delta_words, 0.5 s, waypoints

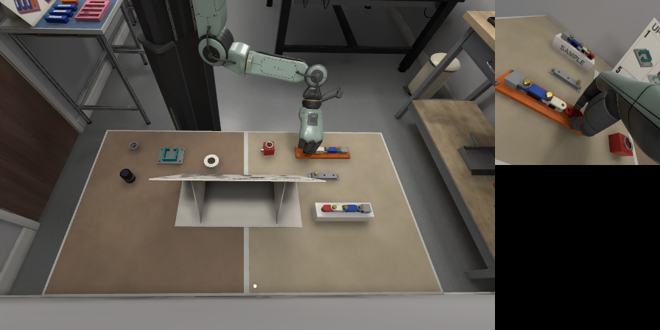R 249 708 490, 1 100 -4, -6 -4 -100, 5, tips 19 39 148, 21 73 150, 8 54 76, -14 51 68. Base. Camera 741, 2 86 50, 100 -2 0

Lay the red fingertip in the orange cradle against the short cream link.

R right 11 away 1 close 5t502514496i503486495m500499500r500500501 B500500500
